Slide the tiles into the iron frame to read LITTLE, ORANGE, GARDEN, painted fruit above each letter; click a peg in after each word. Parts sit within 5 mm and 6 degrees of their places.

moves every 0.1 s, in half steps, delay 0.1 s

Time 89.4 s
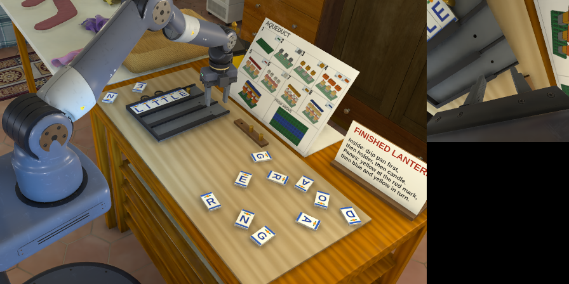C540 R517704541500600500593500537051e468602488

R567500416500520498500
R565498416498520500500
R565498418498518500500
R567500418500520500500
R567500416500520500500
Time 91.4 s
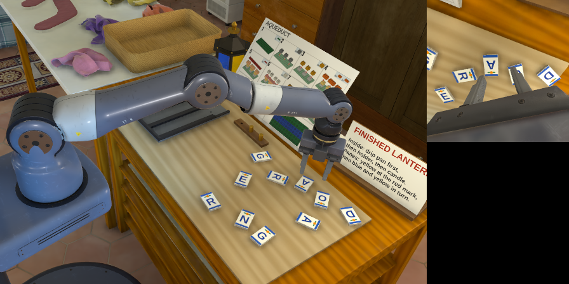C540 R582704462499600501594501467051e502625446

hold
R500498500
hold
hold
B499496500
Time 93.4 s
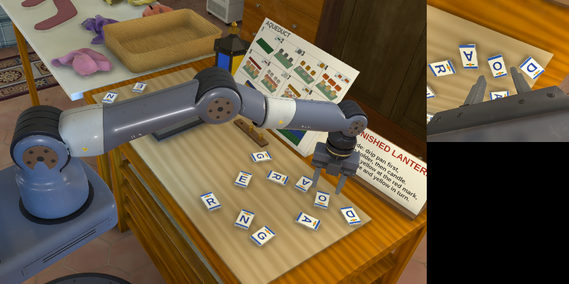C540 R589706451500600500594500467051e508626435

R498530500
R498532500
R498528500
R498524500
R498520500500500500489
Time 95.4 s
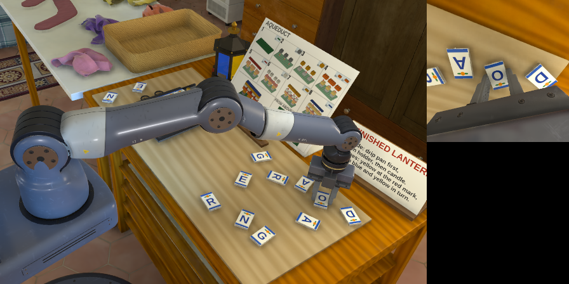C540 R589717451500600500595500468034e509632435

hold
R496486500
R496472500500502500500
R492456507500510500500
R483448519500520500500
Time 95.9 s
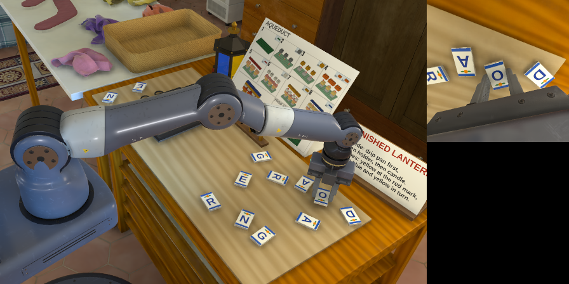C540 R588713451500600500594500466034e509629435

R465452544500530500500
R446466567500538500500
R435482580500542500500
R433492582500544500500
R433498582500542500500
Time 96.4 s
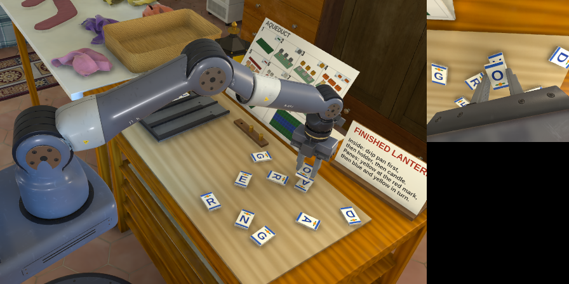C540 R576704467500600500578500437034e502614443

R431498584500542500500
R431498584500544500500
R433498584500544500500
R433498584500544500500
R433498584502542500500
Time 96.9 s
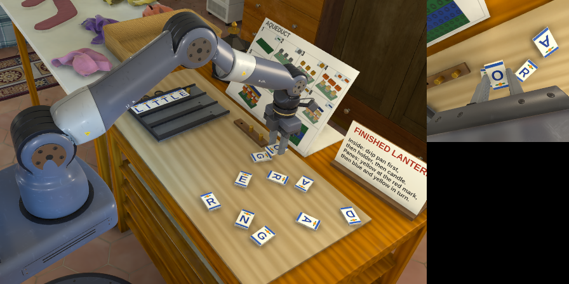C540 R558704491500600499546499411034e493605455

R433498584502542500500
R433498584500544500500
R435498582500544500500
R433498584500544500500
R435498582500542500500
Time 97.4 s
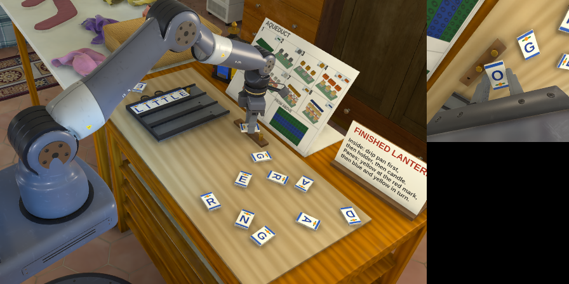C540 R539704515500600500507500400034e484603467

R435498584500542500500
R433498584502544500500
R435498582502544498500
R433500584500544498500
R433500584500542500500
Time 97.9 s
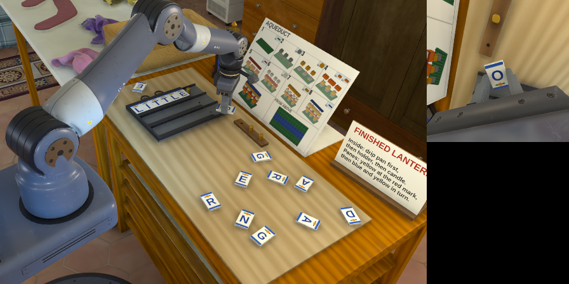C540 R521704538500600500466500406034e474606479

R435500580502542500500
R437502580502544500500
R448512567500544500500
R461520550500540500500
R476522529502532500500
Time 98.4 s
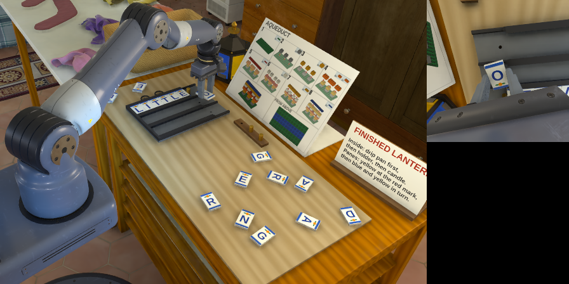C540 R505707559500600499432499427034e465616491

R487520513502524500500
R496514502500514500500
R500506498500506500500
hold
hold
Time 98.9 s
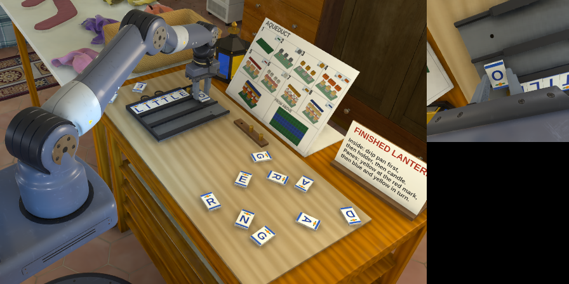C540 R502711563500600500421500439034e464621494

R500498498
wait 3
R500498496
R502498496
R502496496
hold
hold
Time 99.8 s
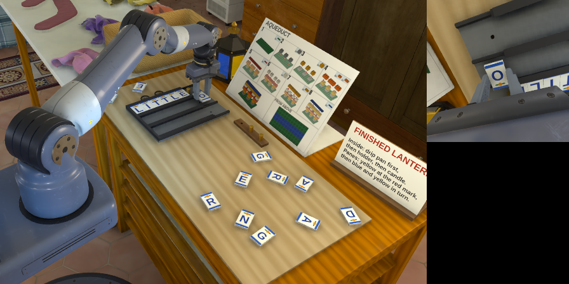C540 R502711562500600500421499439034e464621494

hold
R500506496
R502514494500502498500
R502516494
R500510496
R500506498
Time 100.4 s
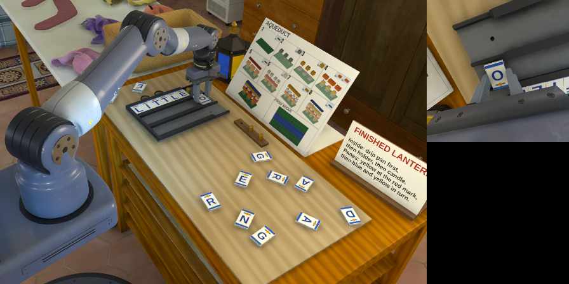C540 R503713562500600500420500439034e464622494

R498504496
R495502492
R487502487
R475502480
R466502470
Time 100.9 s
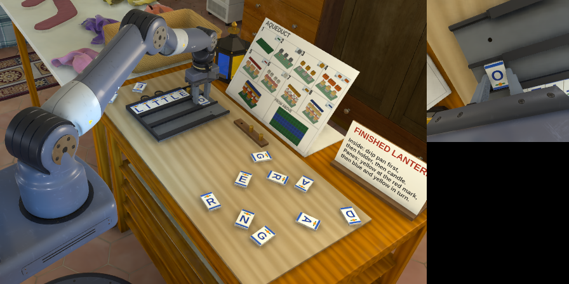C540 R502714561501600500420501439034e464620494

R460502465
R462500468
R471500476
R483502485500500502510
R491502489500500502507
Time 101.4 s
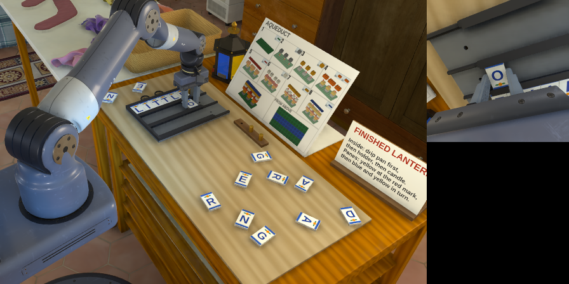C540 R493714554501600500420501439034e459610491

hold
hold
hold
hold
R500486498
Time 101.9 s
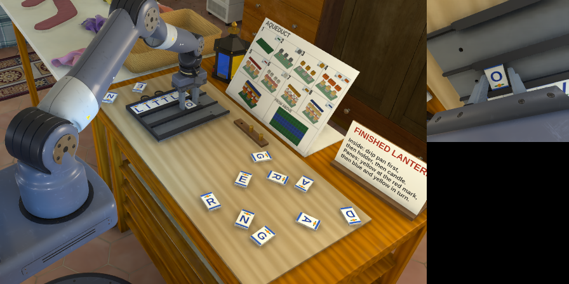C540 R492715553500600500420500439041e459609491

R502472496
R509458489500496500500
R520452475500494500510
R539460450500492500500
R557476427500488500500
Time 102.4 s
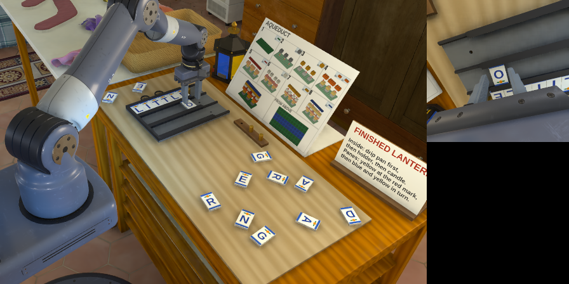C540 R495706550500600500422500437045e459603488

R567490416500488500500
R567496416500488500500
R570498414500488500500
R570498414500488500500
R567498416500486500500
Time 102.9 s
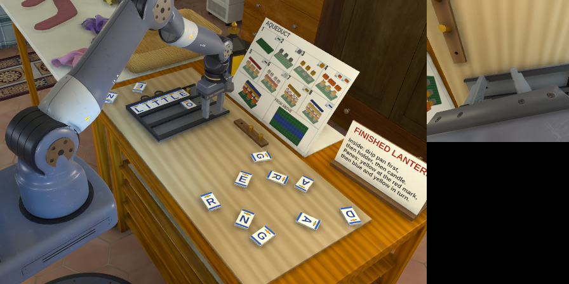C540 R514704527500600500430500428051e469595476

R568498414500486500500
R568498414498488500500
R567498416498488500500
R570498414500488500500
R570498414500488500500
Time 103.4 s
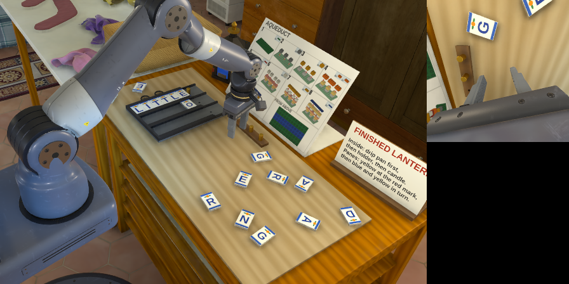C540 R533704504500600500440500420051e479594464

R570498414500488500500
R569500416500488500500
R569500416500488498500
R565504418500488498500
R552512431500488500500
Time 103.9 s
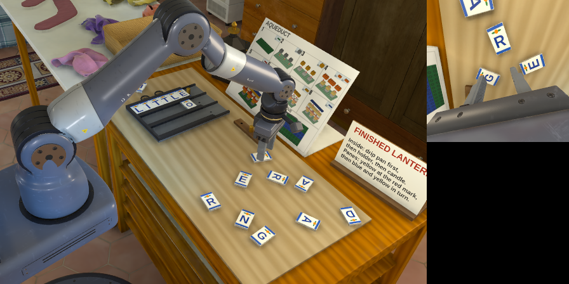C540 R552704481500600500450500414051e489596452

R541522449500488500500
R524526469500490500500
R509524485500492500500
R502514494
R500506498
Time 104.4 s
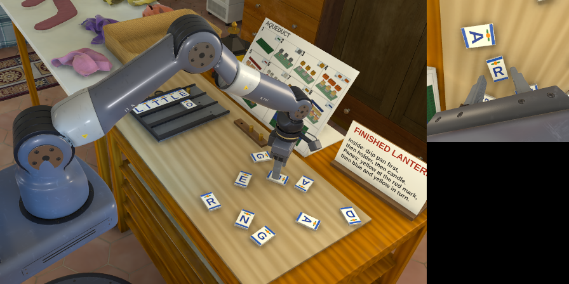C540 R560710471499600500458500409051e496603446

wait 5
R498498500
hold
hold
R498500500
hold
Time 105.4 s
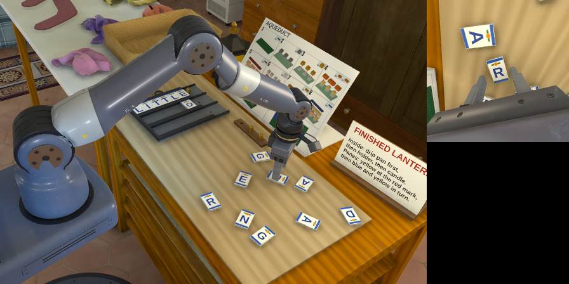C540 R560711471500600500458500409051e496603446

hold
R498508498
R498520498
R498524498
R500518498500502498489
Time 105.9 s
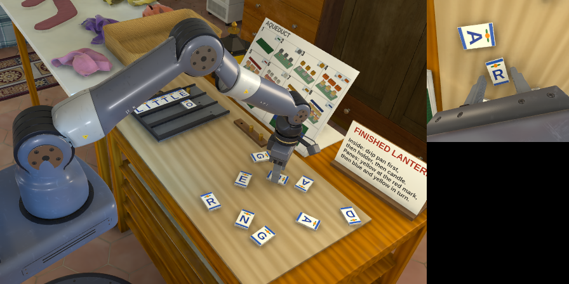C540 R560714471500600500458500409051e497605447

R498512498
R498506498500500500500
hold
hold
R498498500500500500460
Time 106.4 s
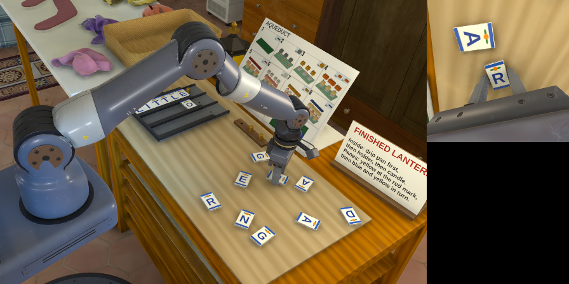C540 R560717471500600500457500410040e498607447

hold
hold
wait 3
R498486498
R498472500500498500500
R494456508500484500500
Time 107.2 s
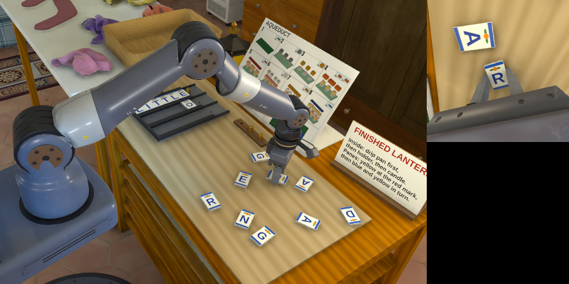C540 R560716471500600500457500410034e497606447

R485446521500466500500
R469452548500450500500
R453468573500438500500
R442484587500432500500
R440494588500432500500
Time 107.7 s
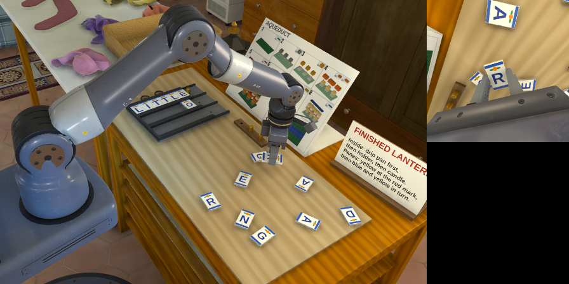C540 R554705481500600500493500400034e491598451

R438498592500430502500
R440498592502432502500
R440498592502432500500
R440500590500432500500
R440498590500432500500
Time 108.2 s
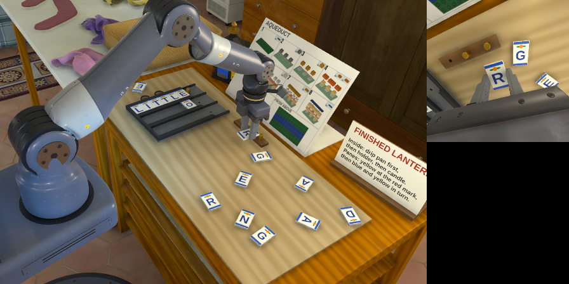C540 R538704507500600500555500417034e482598464

R442498591502432502500
R442498593502432502500
R442500591500432500500
R440498592502430500500
R440498590502432500500
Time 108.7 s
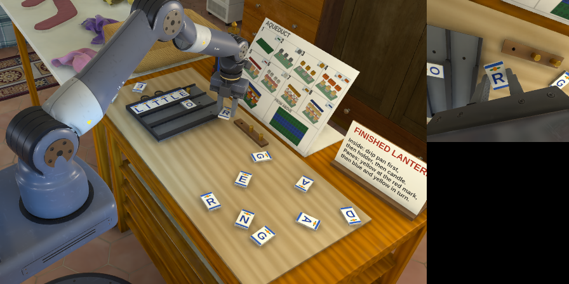C540 R521704533500600499595500468034e473603478

R442500591500432500500
R444504587500432500500
R453512573502432502500
R462518556502434502500
R478522535502446500500
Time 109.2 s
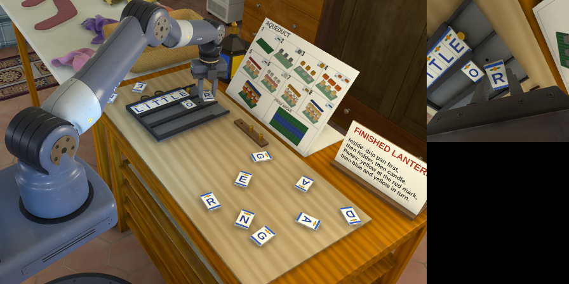C540 R506706557500600499594500533034e465614490

R489522515500462500500
R496516504500478500500
R500506498
hold
hold
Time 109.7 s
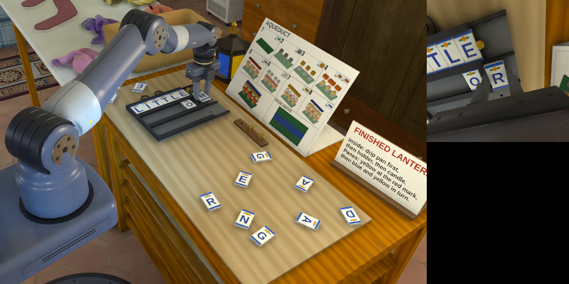C540 R503711562500600500579500561034e464621494

R500498498
hold
hold
R500504496
R500512494
R500516494
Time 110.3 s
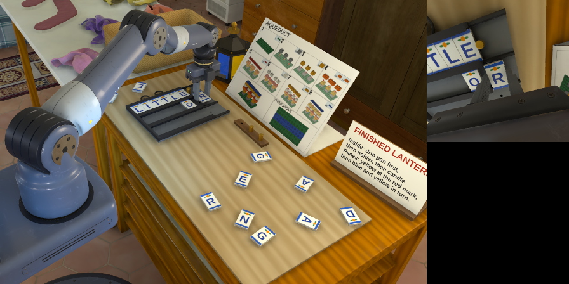C540 R503712562500600500579500561034e464621494

R500512496
R500506498502498500500
R500502498
R494500494500500500500
R487498487
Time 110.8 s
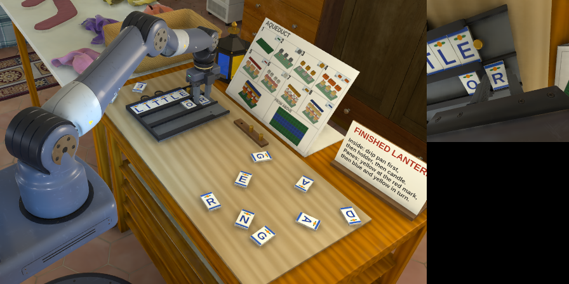C540 R503715562500600500579500561034e464622494

R475498478
R468498472
R462498468
R464498470
R471498476
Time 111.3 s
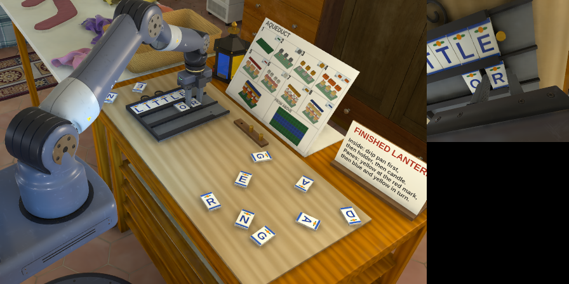C540 R495715556500600500579500561034e461613492

R483498485500500500510
R494498494500500500507
hold
R500498498
hold
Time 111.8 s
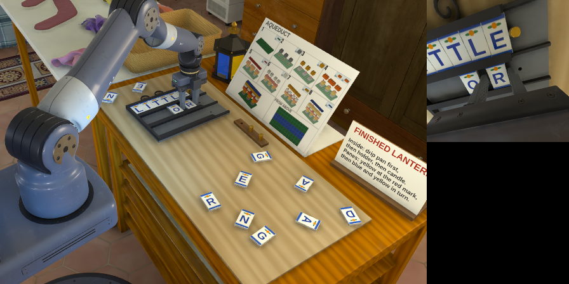C540 R492715553500600500579500561041e459609491

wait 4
R502498496
hold
hold
hold
R500486498
R502474496
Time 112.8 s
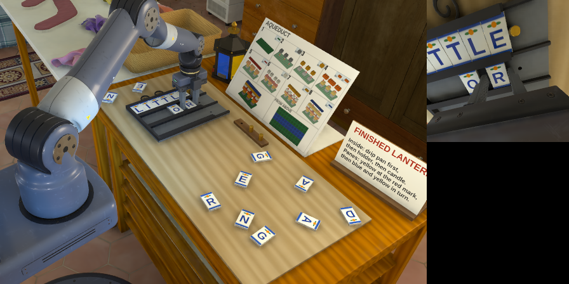C540 R492714553500600500579500561041e459609491

R509460489500506500500
R519454477500514500510
R541462456500520500500
R560478438500526500500
R571490428500528500500
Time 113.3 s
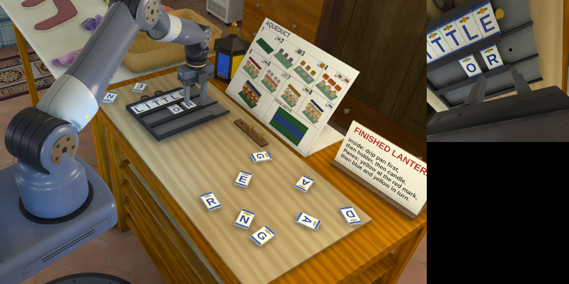C540 R499705546500600500586500552051e461602486

R573494424500528500500
R573498424500526500500
R571498424500526500500
R571498426500528500500
R573498424500528500500
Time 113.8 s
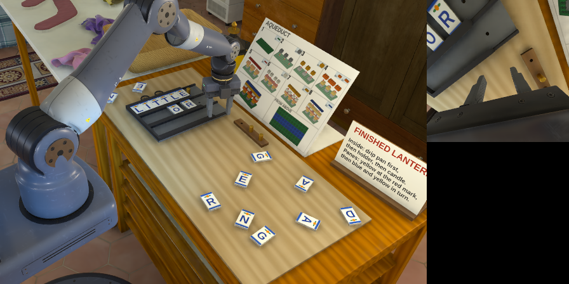C540 R519704526500600500596500527051e471597476

R571500424500526500500
R571500426500526500500
R573498426500528498500
R571498426498528498500
R571498426498528500500
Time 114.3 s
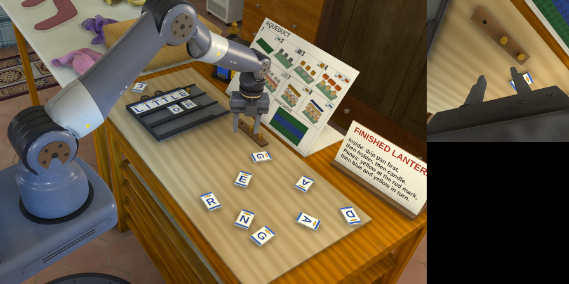C540 R539704506500600500600500501051e482598465

R573498426500526500500
R573498426500528498500
R573500424500528500500
R573500426500526500500
R571500426500526498500
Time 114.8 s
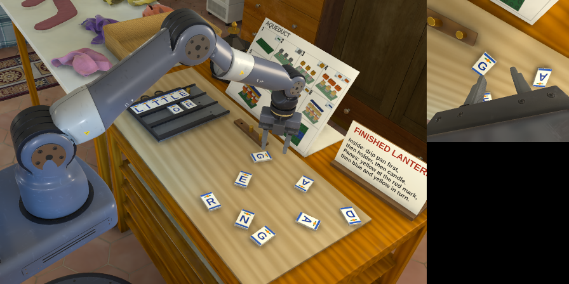C540 R559704485499600500597501475051e492603454

R571500428500528498500
R566506432500528500500
R554516443498528500500
R537524460498526498500
R521524477500522498500
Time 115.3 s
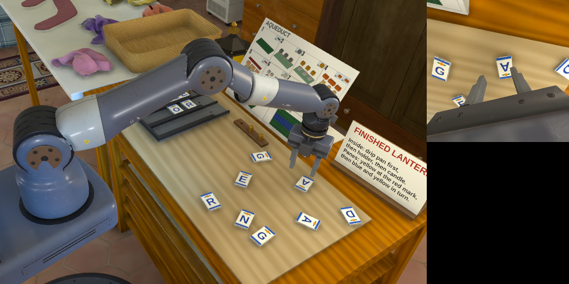C540 R577707468500600500587500451051e502614444

R511522489500516500500
R502512496500508500500
R498506500
hold
hold
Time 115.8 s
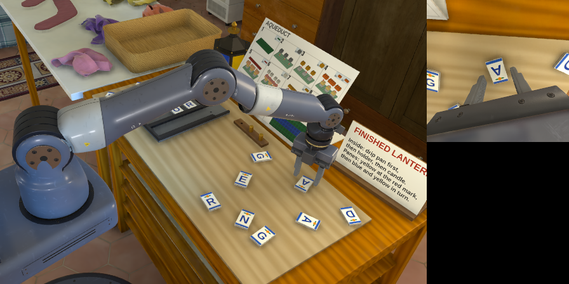C540 R579711465500600500582500442051e505620443

hold
hold
hold
R496498500
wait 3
R498508500
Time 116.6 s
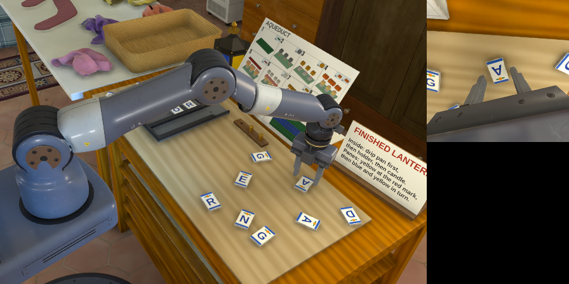C540 R579711466500600500582500442051e504619443

R498520500
R498522500
R498518498500500500489
R498512498
R500506500
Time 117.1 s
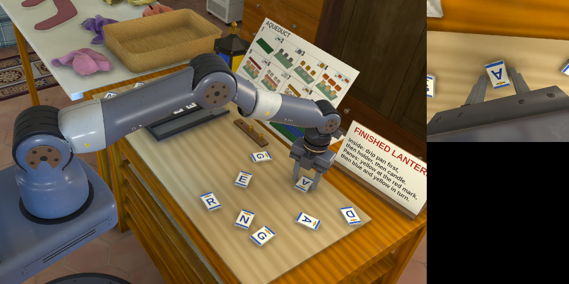C540 R579716466499600500582500442044e505622443

hold
hold
R498498498500500498460
hold
hold
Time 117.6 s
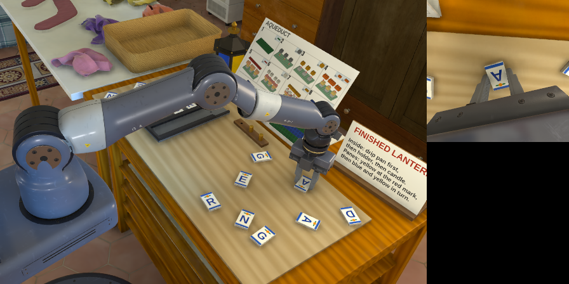C540 R579717466500600500582500442034e505623443

R498498500
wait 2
R498486500
R498472500
R494456506500508500500
R485450515500520500500
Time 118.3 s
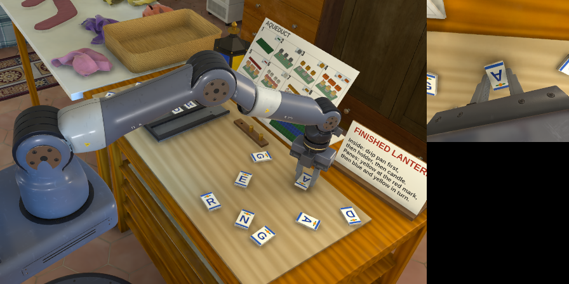C540 R579713466500600500581500442034e505621443

R465452540500530500500
R446466563500538500500
R437482576500540500500
R437492578500540500500
R435498580500540500500
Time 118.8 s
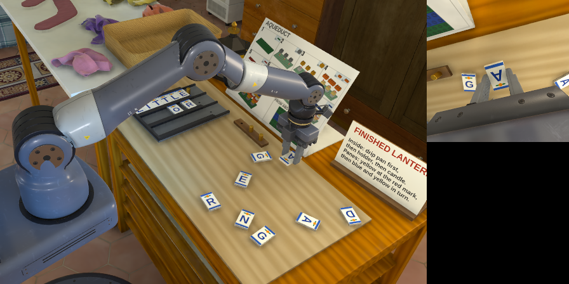C540 R567704481500600500559500419034e498609450

R433498580500540500500
R433498580500540500500
R435498578500540500500
R435500578500540500500
R435498580502540500500
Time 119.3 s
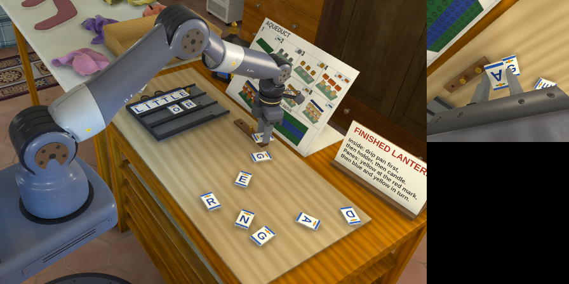C540 R549704503500600499524499403034e489604462

R435498580502540500500
R437498578500540500500
R435498580500540500500
R435498578500540500500
R435498578500540500500
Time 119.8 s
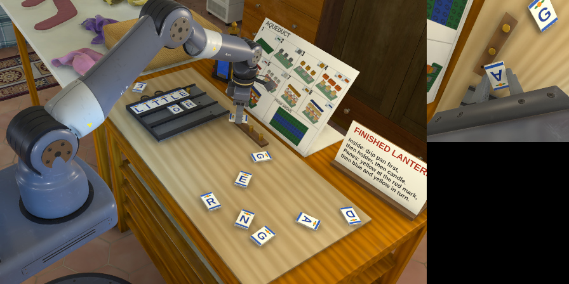C540 R531704526500600500486500401034e479604473

R435498580500542500500
R437498580502540498500
R435498580502540498500
R437502576500540500500
R441504572500540500500
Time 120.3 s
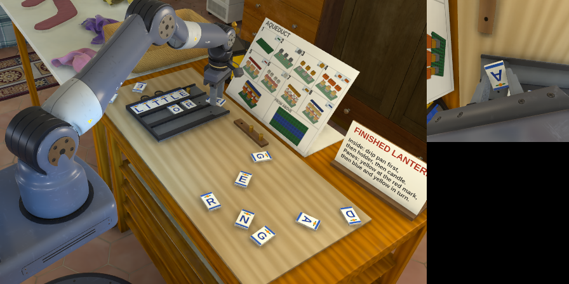C540 R513704549500600500450500414034e470609485

R450514561502542500500
R463520544502540500500
R478522525500532500500
R491520509500522500500
R498514502502512500500
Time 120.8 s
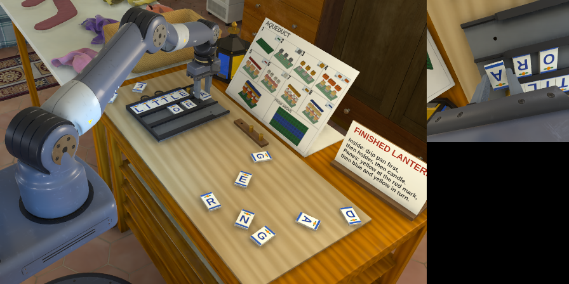C540 R503709562500600499423499436034e464620493

hold
hold
R500498496
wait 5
R500498496
hold
hold
hold
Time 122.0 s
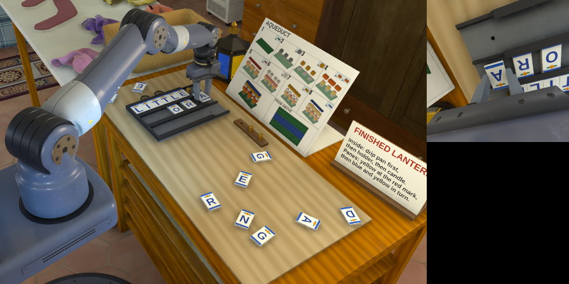C540 R503711562500600500421500438034e464621494

R502506496
R502514496500502500500
R500516496
R500512498
R500506498
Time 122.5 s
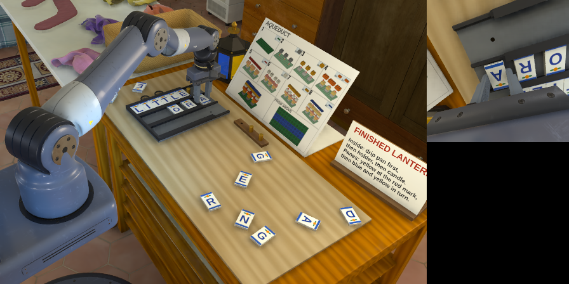C540 R503714562500600500421500439034e464622494

R498502496
R493502492
R487500487
R477500481
R468500472
